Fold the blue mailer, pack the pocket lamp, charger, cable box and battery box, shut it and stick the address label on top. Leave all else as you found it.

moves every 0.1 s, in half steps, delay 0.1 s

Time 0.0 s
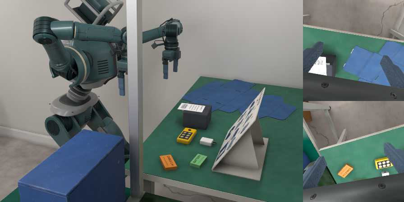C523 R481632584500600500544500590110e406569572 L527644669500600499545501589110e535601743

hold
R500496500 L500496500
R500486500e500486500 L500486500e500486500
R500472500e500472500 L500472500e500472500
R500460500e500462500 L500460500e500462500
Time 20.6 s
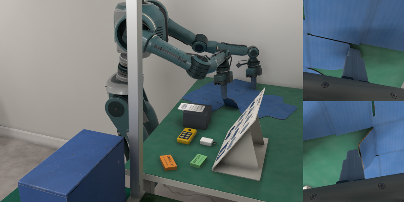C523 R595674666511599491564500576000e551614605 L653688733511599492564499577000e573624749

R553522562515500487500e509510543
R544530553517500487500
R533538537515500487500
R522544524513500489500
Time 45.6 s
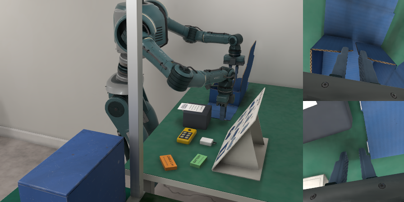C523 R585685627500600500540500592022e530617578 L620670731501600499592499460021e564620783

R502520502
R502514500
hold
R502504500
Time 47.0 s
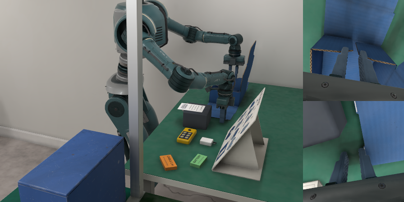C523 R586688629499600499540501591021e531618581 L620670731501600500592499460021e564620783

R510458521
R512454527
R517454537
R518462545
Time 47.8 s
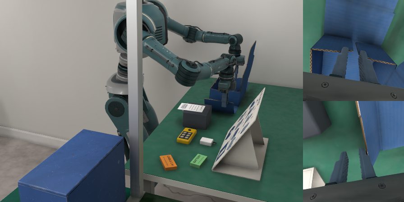C523 R589674641502600498540501592022e539615586 L620670731501600500592498460021e564620783

R499500536
R501500514
hold
hold
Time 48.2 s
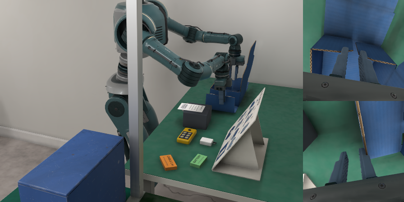C523 R588674650508600497540500591022e541616590 L620670731501600499592499460021e564620783

R493482517498500496540e508490503
R487464533496500494540e517484509
R493456541495498492540
R507458540497498492540
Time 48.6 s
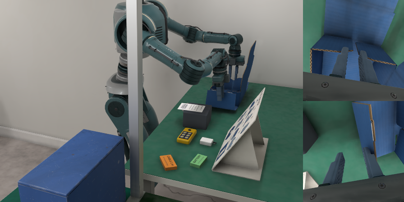C523 R587669654511599495540500591041e543615591 L620670731501600499592499460021e564620783

R517464541498500494540 L496522502
R521474542498500496536
R524486546
R524498548
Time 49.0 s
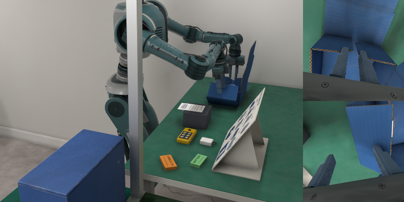C523 R590662663515599493540500592077e548612598 L620670731501600499592499460021e564620783

R524508550
R524514548
R524522544
R521528540
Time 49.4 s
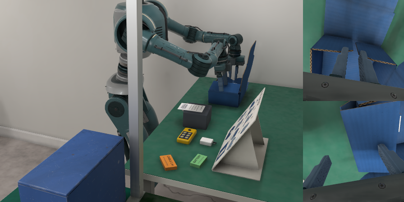C523 R594663673515599493540500592090e553613609 L620670731501600499592498460021e564620783

R519532535
R514530527
R509520515
hold
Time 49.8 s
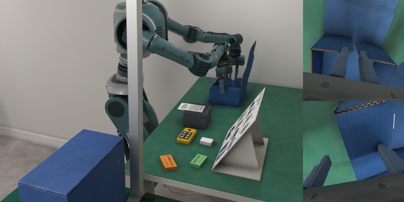C523 R597669680515599493540500592090e555615617 L620670731501600499592499460021e564620783

hold
hold
L502502500500500500500
hold
hold
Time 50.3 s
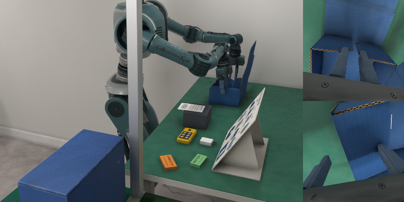C523 R598669680515599493540500592090e555615618 L620669731501600499592499460022e564620783

hold
L500500500
hold
hold
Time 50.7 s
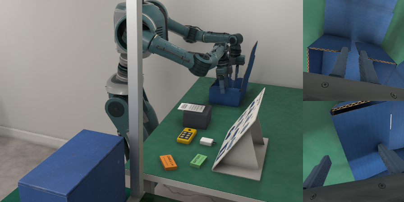C523 R598669680515599493540500592090e555615617 L620669731501600499592498460022e565620783

L500504500
hold
L500500500
hold
hold
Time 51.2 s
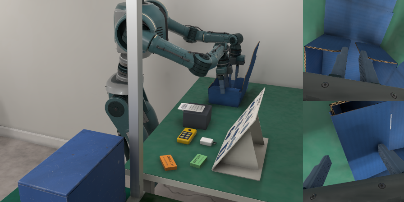C523 R598669680515599493540500592090e555615617 L620669731501600499592499460022e565620783

hold
R502506504498500500460 L496516504502500504504
R505510508 L493528507505500508500
R505512508500500498500 L493530507505498512500
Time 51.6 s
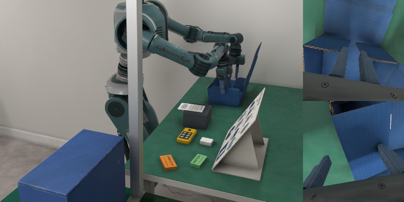C523 R598669681515599493540500592090e555615618 L620669731501600500592499460022e565620783

R504516506498500496500 L493530507505498512500
R506520502498500494500 L492528505
R508524499495500492500 L492528505502500506500
R509532491493500491500
